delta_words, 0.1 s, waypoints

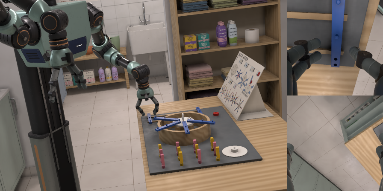R -298 357 1272, 0 100 0, 53 0 85, 126, tips 0 -75 146, 12 74 147, -12 74 147. L -58 732 2013, 6 99 11, -100 7 -4, 43, tips 0 31 145, 12 -30 146, -12 -29 147. Base. Camera 789, -4 30 95, 99 12 0

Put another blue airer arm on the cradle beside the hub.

R near 1 L left 1 down 15 near 1 tipaway 0 close 22t500489500i500512500m500512500 B500500499
